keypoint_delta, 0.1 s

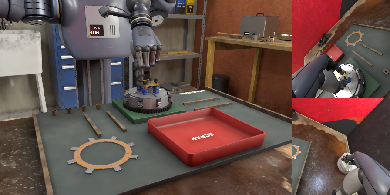R -342 -29 506, 0 100 0, 1 0 -100, 96, tips 15 -12 123, 21 106 124, 4 106 125, -13 107 122, -28 104 102. L -15 158 678, 0 100 0, -23 0 97, 5, tips 16 -33 125, 15 -61 126, 7 -45 63, -10 -43 56, -22 -42 51. Camera 268, 1 31 95, 100 -2 0

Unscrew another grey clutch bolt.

R500500500 L500499500499500505501500496t500501500i500498500m500501501r500501501l500500502
